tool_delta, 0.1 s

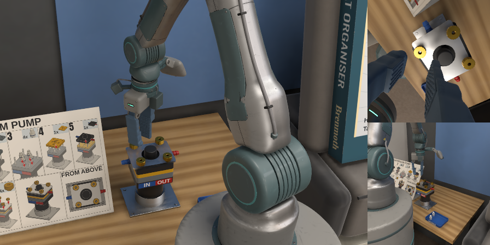R -63 823 1075, 0 100 0, 48 -1 87, 31. Base. Camera 1086, 3 59 81, 100 -5 0

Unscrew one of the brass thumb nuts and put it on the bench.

R498498533500500515500 B500500500
